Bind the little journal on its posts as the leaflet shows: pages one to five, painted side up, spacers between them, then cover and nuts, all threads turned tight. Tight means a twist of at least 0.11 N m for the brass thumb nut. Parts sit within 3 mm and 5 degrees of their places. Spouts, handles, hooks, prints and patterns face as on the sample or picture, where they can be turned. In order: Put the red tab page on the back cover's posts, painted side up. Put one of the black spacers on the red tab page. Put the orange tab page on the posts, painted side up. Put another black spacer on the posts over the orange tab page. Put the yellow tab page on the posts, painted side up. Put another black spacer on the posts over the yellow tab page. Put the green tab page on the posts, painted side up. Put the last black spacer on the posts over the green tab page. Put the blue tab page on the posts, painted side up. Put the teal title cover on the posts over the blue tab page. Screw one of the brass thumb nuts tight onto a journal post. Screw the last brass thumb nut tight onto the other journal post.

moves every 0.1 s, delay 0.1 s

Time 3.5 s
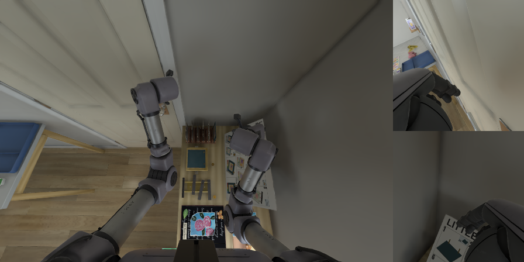C568 R557642309492590542598500518096t515488623i526605624m505606625r484606622l460602603e539650219 L450629339503596526599501484096t515512623i526395624m505394625r484394622l460398603e467633255

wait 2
Lr501511501l501502501
Lr504542494l505524507
Lr505563467l511553495
Lr504552447l512561467
Lr501524456l507540454
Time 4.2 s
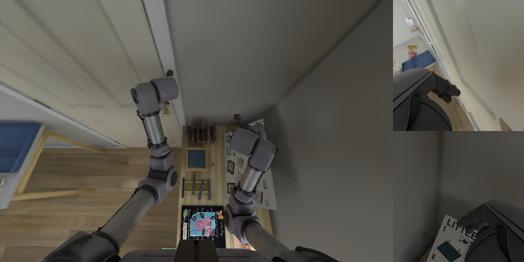C568 R557642309492590542598500518096t515488623i526605624m505606625r484606622l460602603e539650219 L450629339503596526599501484096t515512623i526395624m505394625r488436614l466424610e467633255

Lr500504478l502511465
Lr500501493l499498484
Lr500500495l500499494
L498500495t500497501i500503501m500504500l500500496
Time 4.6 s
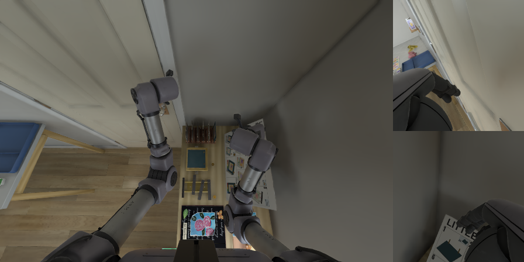C568 R557642309492590542598500518096t515488623i526605624m505606625r484606622l460602603e539650219 L450629339503596526599501484096t515512623i526395624m505394625r489461570l473462564e467633255

L498500494t500493501i499507501m500507500
Lt500490501i499510501m500510500
Lt500489501i499510500m500511500
Lt500489500i499510500m500511500
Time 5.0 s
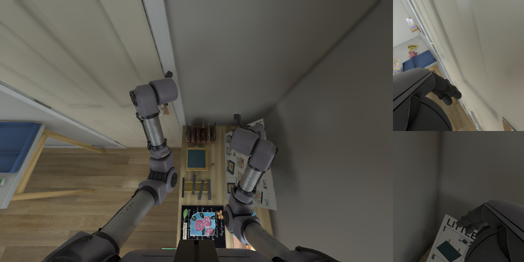C568 R557642309492590542598500518096t515488623i526605624m505606625r484606622l460602603e539650219 L449629338503596526599501484089t515506624i525402626m505401625r489460566l473462560e467634254

Lt500489500i499510500m500511500
Lt500489500i499511500m500511500
Lt500489500i499510500m500511500 B499501499
Lt500489500i499510500m500511500 B496506494
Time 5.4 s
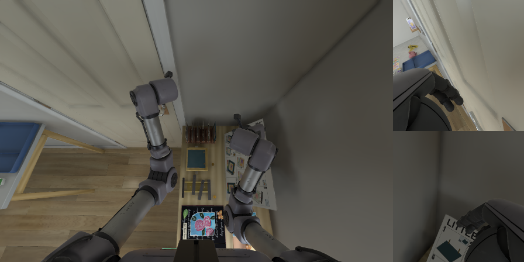C568 R557642309492590542598500518096t515488623i526605624m505606625r484606622l460602603e539650219 L449629338503596526599501484063t515492625i524415626m505414625r489460566l473462560e467634254

Lt500490500i499510500m500511500 B491516486
Lt500491500i499511500m500511500 B486528477
L498500499t500491500i499511500m500511500 B481539469
Lt500490500i499507500m500510500 B477547461
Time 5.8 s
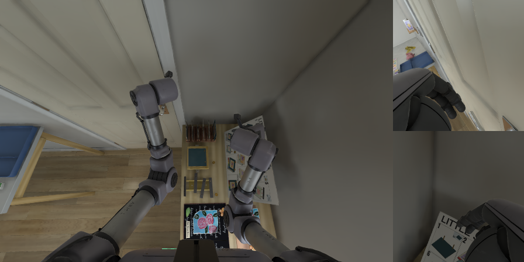C568 R557642308493590542599500517096t515488623i526605624m505606625r484606622l460602603e537649217 L449629338503596526598501483037t515480625i523428626m505428625r489460566l473462560e466633254

Lt500490500i499507500m500505500 B474552456
Lt500496500m500504500 B472555453
Lt500499500i500502500m500501500 B471557452
Lt501491497i499506498m500506498r500500499l500500499 B471557453
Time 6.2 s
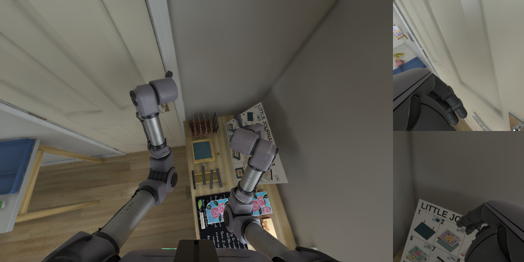C569 R557642305493590542599500516096t515488623i526605624m505606625r484606622l460602603e537650215 L449629335503596526598501482017t515470625i522437626m505437625r489460566l473462560e465634252

Lt500498500i500501500m500501500r500499500l500501500 B473553455
Lr500499500 B477547460
Lr500500501 B481539467
Li500499500 B486528476
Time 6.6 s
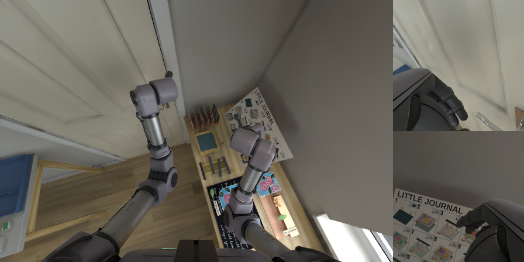C568 R560644310493590542599500517096t515488623i526605624m505606625r484606622l460602603e541652220 L452631340503596526598501483012t515467624i522439626m505440625r489459566l473463560e469635257

Ll500499500 B490518484
B496507493
Lr500500499 B498501495
B497500489
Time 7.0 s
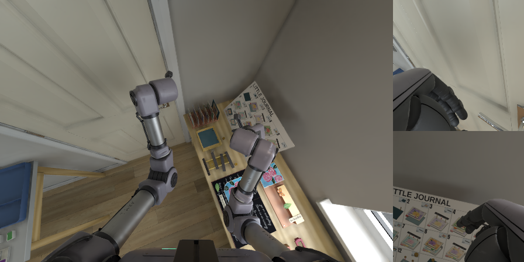C568 R559642309492590542598500518096t515488623i526605624m505606625r484606622l460602603e541650219 L451629337503596526599501484014t515468625i522438626m505439625r489460567l473462560e469633254

B494502478
B491503468
B489504460
B486506453
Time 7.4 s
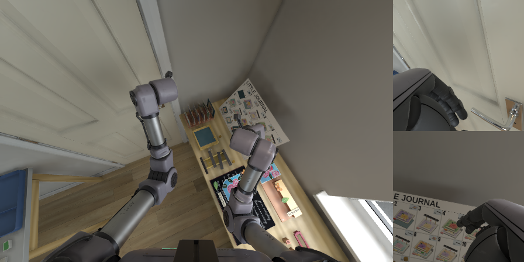C569 R560644307493590542599500516096t515488623i526605624m505606625r484606622l460602603e540652216 L453631337504596526598501482014t515468625i522438626m505439625r489460566l473462560e469635253

B484507446
B482508438
B482508432
B480508428
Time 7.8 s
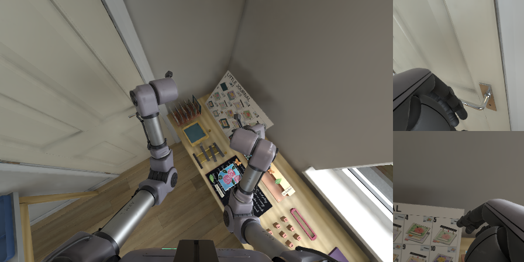C569 R563641306493590542599500516096t515488623i526605624m505606625r484606622l460602603e543649216 L456628337504596526598501482014t515468625i522438626m505439625r489460566l473462560e472633253

B479509424
B478510421
B478510420
B478510418
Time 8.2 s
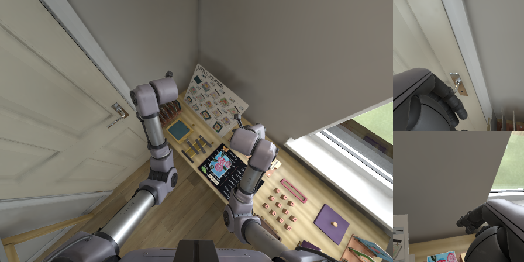C569 R563640303493590542599500516096t515488623i526605624m505606625r484606622l460602603e543647213 L456627334503596526598501482014t515468625i522438626m505439625r489460566l473462560e472631250

B478509420
B478509420
B479509423
B480509427
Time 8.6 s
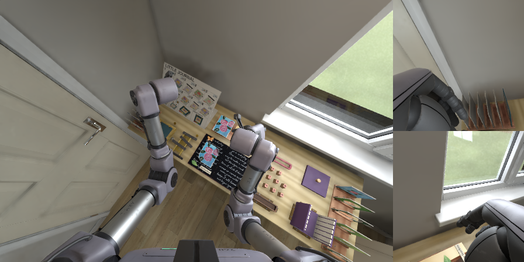C568 R560641304493590542599500515096t515488623i526605624m505606625r484606622l460602603e539649214 L453628336504596526598501481014t515468625i522438626m505439625r489460566l473462560e468633252

B481509430
B482507437
B484506443
B486506450
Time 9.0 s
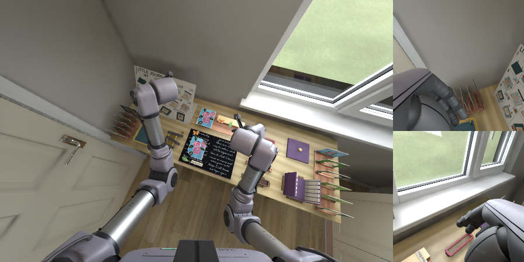C568 R562640308493590542599500515096t515488623i526605624m505606625r484606622l460602603e541648217 L454627339503596526598502481014t515468625i522438626m505439625r489460566l473462560e470631255

B489505459
B491504466
L500500500 B493502475
B495501484
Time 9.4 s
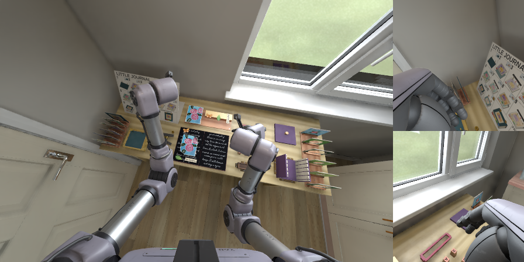C569 R559641307493590542599500517096t515488623i526605624m505606625r484606622l460602603e540648216 L451628336503596526599501483014t515468625i522438626m505439625r489460566l473462560e468632253

B498501493
hold
hold
hold
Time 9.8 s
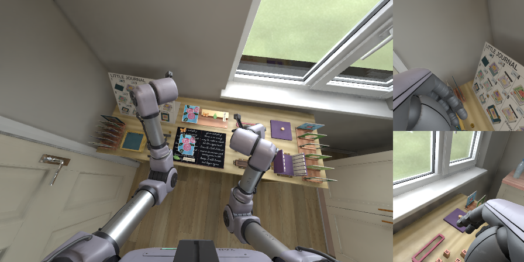C568 R561642310492590542598500518096t515488623i526605624m505606625r484606622l460602603e543649219 L453629338503596526599501484014t515468625i522438626m505439625r489460566l473462560e471633254

hold
hold
L499500500
L496500501501499502500
L489500503503497504500
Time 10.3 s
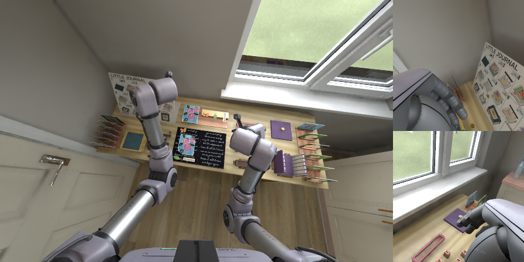C568 R561642309492590542598500518096t515488623i526605624m505606625r484606622l460602603e543649219 L453629338503596527599502484014t515468625i522438626m505439625r489460566l473462560e470633254

L481501504505494507500
L472500505507492511500
L465498506509491515500
L458495506511491518500
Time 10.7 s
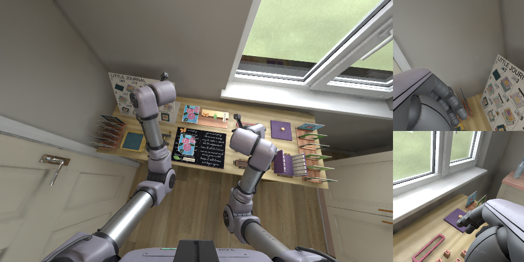C568 R561642309492590542598500518096t515488623i526605624m505606625r484606622l460602603e543649219 L442629340487593534599515494014t515468625i522438626m505439625r489460566l473462560e469635253

L454491505513491521500
L452486504514491525500
L453480504515493529500
L456475504516497533500
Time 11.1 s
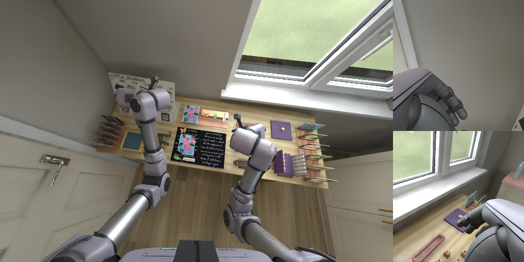C568 R561642309492590542598500518096t515488623i526605624m505606625r484606622l460602603e543649219 L421623342453575547588547513014t515468625i522438626m505439625r489460566l473462560e463638250

L463472503515501535500
L473469504513506538500
L485470507510511539500
L497477510505516539500
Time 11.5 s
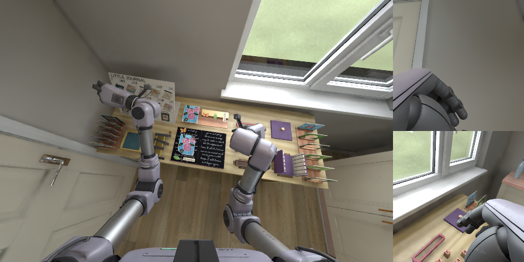C568 R561642309492590542598500518096t515488623i526605624m505606625r484606622l460602603e543649219 L406608345427531561554581522014t515468625i522438626m505439625r489460566l473462560e455643243

L508486513500520538500
L516496516495524535500
L521509519490528533500
L521524518484528528500
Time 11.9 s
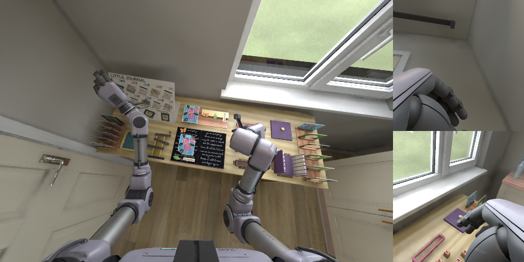C568 R561642309492590542598500518096t515488623i526605624m505606625r484606622l460602603e543649219 L410602352443497582509599510014t515468625i522438626m505439625r489460566l473462560e445647235

L518541514476527525500
L512555508471523521500e468501480
L502566501466519518500
L492570494464513515500
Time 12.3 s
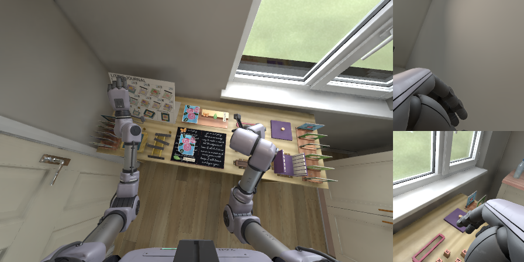C568 R561642309492590542598500518096t515488623i526605624m505606625r484606622l460602603e543649219 L418623358475517595472593476014t515468625i522438626m505439625r489460566l473462560e432648227

L480572486462507513500
L470569478463501511500
L463562472466496509500
L459553468468492509500
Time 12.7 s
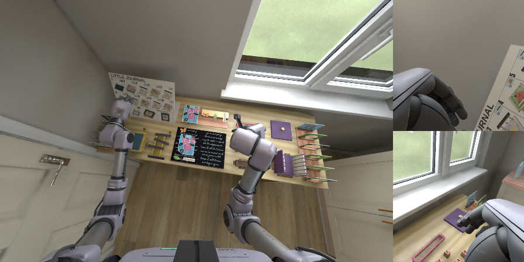C568 R561642309492590542598500518096t515488623i526605624m505606625r484606622l460602603e543649219 L408655350475561575455561435014t515468625i522438626m505439625r489460566l473462560e421647219

L456544466471489509500
L456534465475487508500
L460524467480486508500
L466517471484487507500
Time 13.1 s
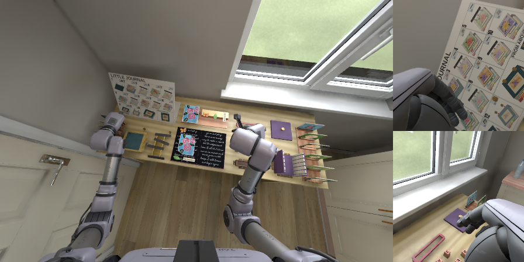C568 R561642309492590542598500518096t515488623i526605624m505606625r484606622l460602603e543649219 L389673333457581540463524410014t515468625i522438626m505439625r489460566l473462560e412644214

L472512476487489506500
L478508480490491505500
L485504486494494504500
L492502493497496502500
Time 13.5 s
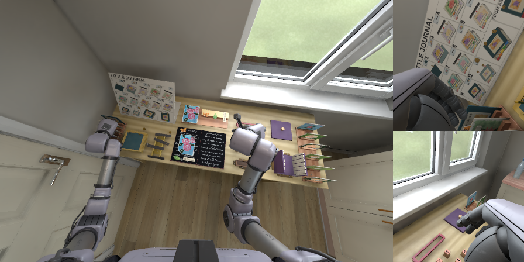C568 R561642309492590542598500518096t515488623i526605624m505606625r484606622l460602603e543649219 L377678322446582518476505403014t515468625i522438626m505439625r489460566l473462560e407642211

L497500498
hold
L500500500
L500500500
L499502500
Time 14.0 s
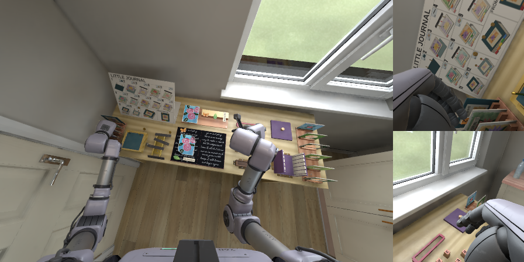C568 R561642309492590542598500518096t515488623i526605624m505606625r484606622l460602603e543649219 L375678321444582515479503402014t515468625i522438626m505439625r489460566l473462560e407642211

L492512502
L483524504
L479530505
L480529504500501501500
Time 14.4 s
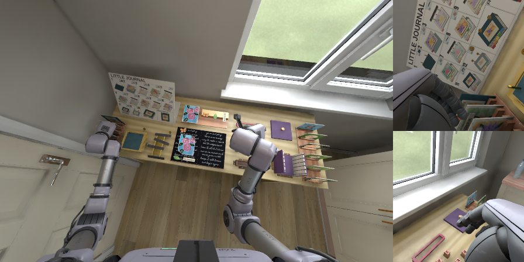C568 R561642309492590542598500518096t515488623i526605624m505606625r484606622l460602603e543649219 L370685322445582515479503402014t515468625i522438626m505439625r489460566l473462560e407642212

L488518502
L496506501500500500500
hold
L501500500
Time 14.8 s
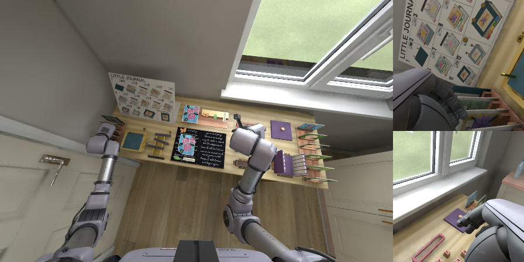C568 R561642309492590542598500518096t515488623i526605624m505606625r484606622l460602603e543649219 L366691323444582515478503402014t515468625i522438626m505439625r489460566l473462560e407642215

L500501500
L495508501
L490514503
L488518503
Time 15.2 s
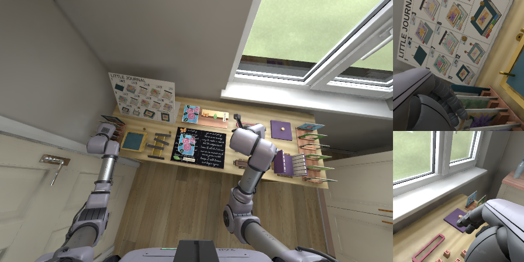C568 R561642309492590542598500518096t515488623i526605624m505606625r484606622l460602603e543649219 L364694323444582515478503402014t515468625i522438626m505439625r489460566l473462560e407642216

L489516502t500497500i500503500m500502500
L493510501t500494500i499506500m500505500
Lt500494500m500505500
Lt500494500i499506500m500505500
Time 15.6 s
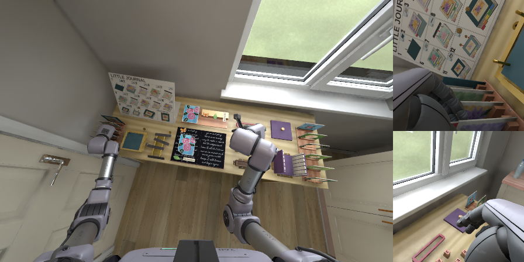C568 R561642309492590542598500518096t515488623i526605624m505606625r484606622l460602603e543649219 L361699324444582515478503402007t515464625i521442626m505442626r489460566l473462560e408641220

Lt500494500i499506500m500506500
Lt500495500m500506500
Lt501491497i500505498m500504498l500500499
Lt502483493i499509496m500506496r500500497l500500497
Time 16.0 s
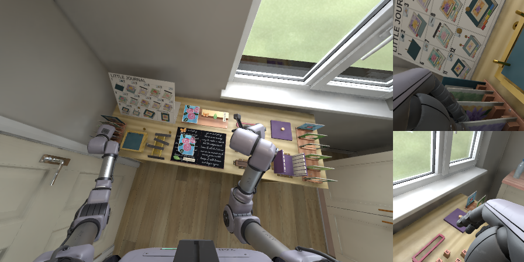C568 R561642309492590542598500518096t515488623i526605624m505606625r484606622l460602603e543649219 L361699324444582515478503402000t515461626i521446627m505447626r489460566l473462560e408641220

L500497500t503477489i499511494m500508494
L502478499r500500497
L505459498i499513495m500510495r500500497l500500498
L514451496t502479491l500500498
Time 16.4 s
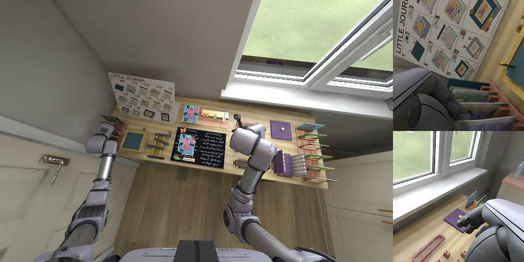C568 R561642309492590542598500518096t515488623i526605624m505606625r484606622l460602603e543649219 L362693323444582515478503402000t515458624i521446625m505447625r489460563l473462557e407641218

L524453494i499514495r500500497l500500498
L530455493r500499497l500500498
L531457492500498498500
L528469490499492492500r500499497l500499498
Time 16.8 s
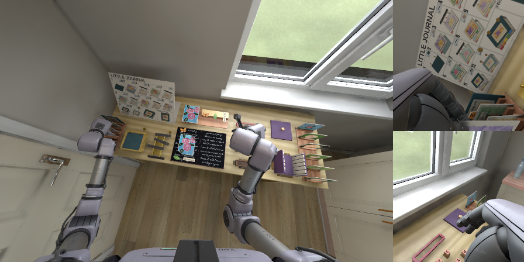C568 R561642309492590542598500518096t515488623i526605624m505606625r484606622l460602603e543649219 L372673321444582515478503402000t515459624i521447626m505447625r488459559l473462554e402639211

L524482487497485485500
L518494486496481481500
L513502487496480480500t503479491r500499499l500499498
L509506488496480481500
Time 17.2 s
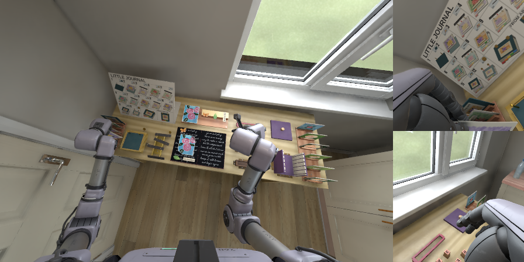C568 R561642309492590542598500518096t515488623i526605624m505606625r484606622l460602603e543649219 L382667315462592501501502400000t515459624i521447626m505448625r488459556l473461553e402639211

L508507488496479480500
L506508488496479480500
L505508489496479480500
L504509490496480480500
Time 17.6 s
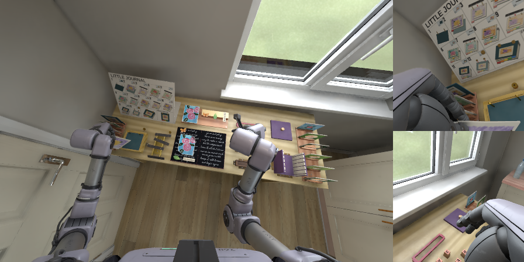C568 R561642309492590542598500518096t515488623i526605624m505606625r484606622l460602603e543649219 L387670309493599489531492405000t515459624i521447626m505448625r488458556l472460551e400638211

L503509491497480480500
L502510491497480480500
L501511492496480480500
L500510493496480481500
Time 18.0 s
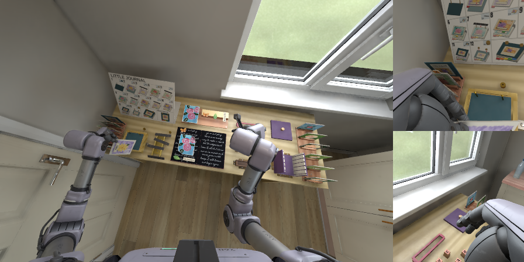C568 R561642309492590542598500518096t515488623i526605624m505606625r484606622l460602603e543649219 L389674305526596487553474419000t515459624i521447626m505448625r488458556l472460551e393632209

L499511493497479480500
L498512494497479480500
L497512495496480481500
L497513496496480480500
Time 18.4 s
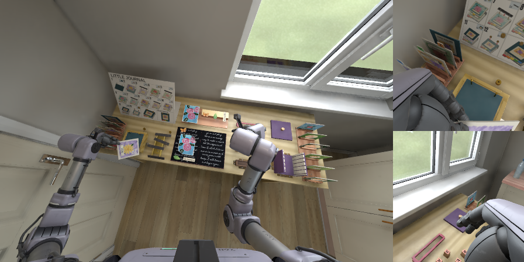C568 R561642309492590542598500518096t515488623i526605624m505606625r484606622l460602603e543649219 L390679303556583495564453439000t515459624i521447626m505448625r488458556l472460551e386626207

L496514496497480480500
L494514497497480480500
L494514497497480481500
L493515498496480481500
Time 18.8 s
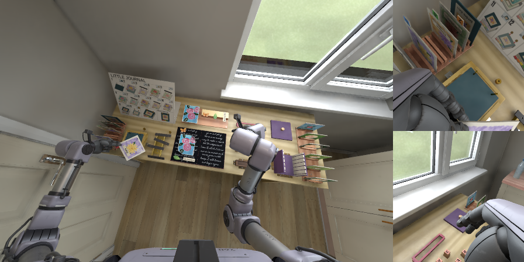C568 R561642309492590542598500518096t515488623i526605624m505606625r484606622l460602603e543649219 L389684302577562512561431462000t515459624i521447626m505448625r488458556l472460551e382622205

L493515499496480481500
L492515501497480481500
L491517501497479481500
L491517502496479480500
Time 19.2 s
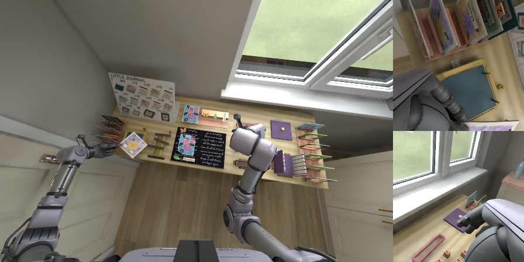C568 R561642309492590542598500518096t515488623i526605624m505606625r484606622l460602603e543649219 L386690302585539535547413483000t515459624i521447626m505448625r488458556l472460551e381622205

L491516503496480481500
L490516504497481481500
L488518504497481481500
L485522504497481482500
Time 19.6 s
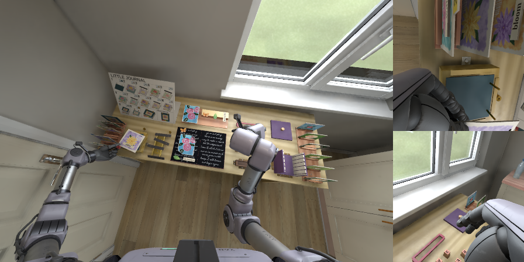C568 R561642309492590542598500518096t515488623i526605624m505606625r484606622l460602603e543649219 L382696305580516558522402498000t515459624i521447626m505448625r488458556l472460551e384625209

L484523503497484485500
L491514502498491492500
L497505501
hold
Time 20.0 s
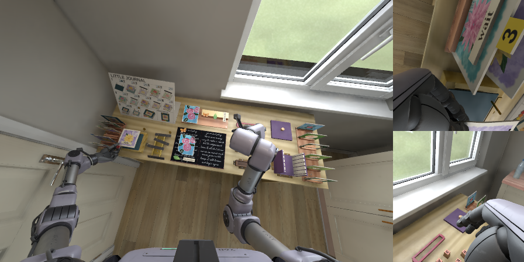C568 R561642309492590542598500518096t515488623i526605624m505606625r484606622l460602603e543649219 L376703307569505572503400503000t515459624i521447626m505448625r488458556l472460551e389628219

hold
L500506500496500503500
L499510500493500506500
L500509501494499504500
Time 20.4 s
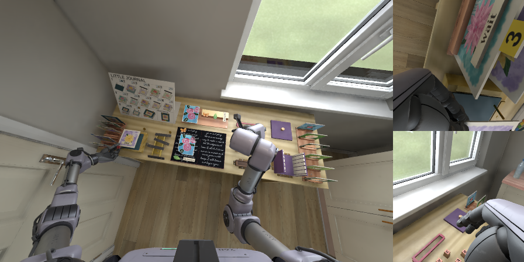C568 R561642309492590542598500518096t515488623i526605624m505606625r484606622l460602603e543649219 L376705306569510572506400507000t515459624i521447626m505448625r488458556l472460551e389628220

L500506500
L500503500500500500500
L500503499
L500503499
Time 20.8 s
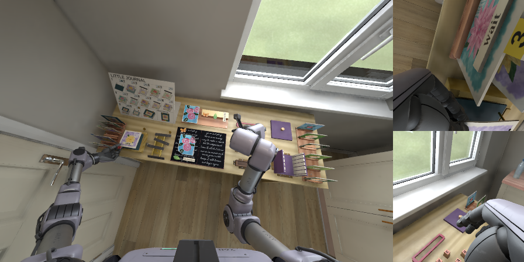C568 R561642309492590542598500518096t515488623i526605624m505606625r484606622l460602603e543649219 L376707307568514572509401511000t515459624i521447626m505448625r488458556l472460551e390629221

L500502500500499500500
L500502500
L500502499500501501500
L498502501500503501500
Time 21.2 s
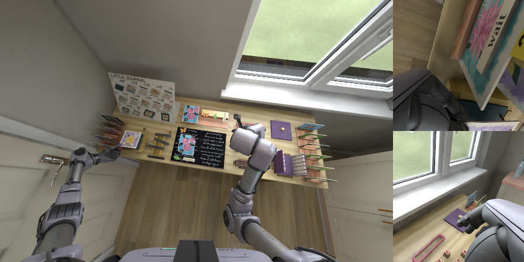C568 R561642309492590542598500518096t515488623i526605624m505606625r484606622l460602603e543649219 L376709306568514572509401511000t515459624i521447626m505448625r488458556l472460551e391629221

L498501502499502500500t504479492i499514494r500499500l500499500
L500500502497500500500
L502499500494498501500
L502500500493498501500
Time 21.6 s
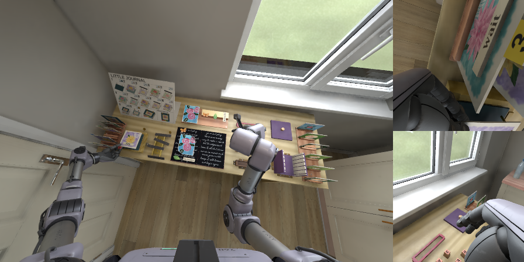C568 R561642309492590542598500518096t515488623i526605624m505606625r484606622l460602603e543649219 L376709307569517571510401514000t515459624i521447626m505448625r488457556l472460551e391629224

L500502500494499501500
L500502501
hold
hold
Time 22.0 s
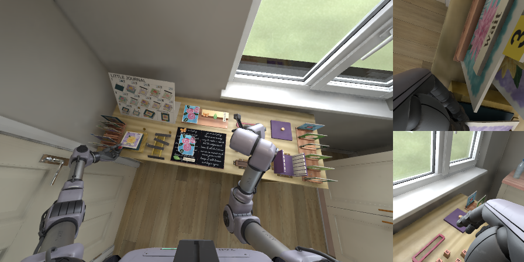C568 R561642309492590542598500518096t515488623i526605624m505606625r484606622l460602603e543649219 L376710307567522570511403521000t515459625i521447626m505448625r488457556l472460551e392630223

hold
Lt502484494i499511496m500507497
Lt501494498i500504499m500502499
Lt500501500i500499500m500499500
hold
Lt500501500
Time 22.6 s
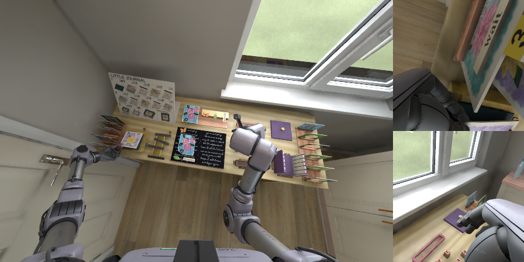C568 R561642309492590542598500518096t515488623i526605624m505606625r484606622l460602603e543649219 L376710307567522570511403521000t515460625i521446626m505447626r488457556l472460551e392630223

Li500499500m500499500
Lt500502500i500497500m500497500
Lt500503499i500496499m500496499
Li500497500
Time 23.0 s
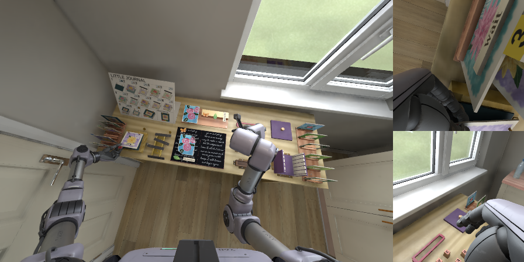C568 R561642309492590542598500518096t515488623i526605624m505606625r484606622l460602603e543649219 L376710307567522570511403520002t515462625i521444626m505445626r488457556l472460551e392630223

Lm500499500r500502504l500502504
Lr500503506l501503505
L500499500t500499500i500501499r500503507l501502506
Lr500501506l500501505
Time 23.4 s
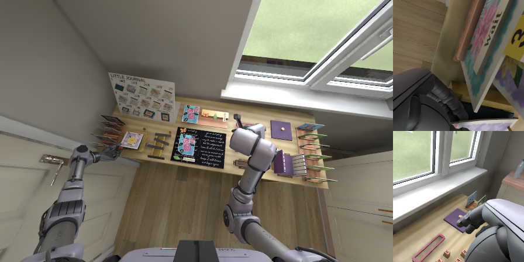C568 R561642309492590542598500518096t515488623i526605624m505606625r484606622l460602603e543649219 L376710307567522570511403520008t515465624i521441626m505442625r488459559l473461554e392630223

L499500495r500500504
L498502489
L498505487r500500501l500500501
L498507489r500500501
